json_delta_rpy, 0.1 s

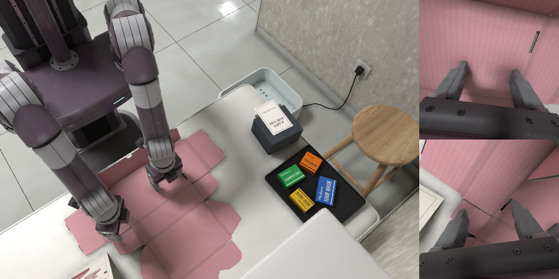R 478 -130 738, -1 4 -100, -76 65 4, 70. L 435 57 712, 0 0 -100, -1 100 0, 70. Base. Camera 843 -113 1754, -37 30 -88, 60 80 2

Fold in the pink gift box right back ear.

{"right": {"position": {"x": 5.3, "y": -3.9, "z": -2.6}, "rotation": {"roll": -0.1, "pitch": 0.3, "yaw": -7.0}}}
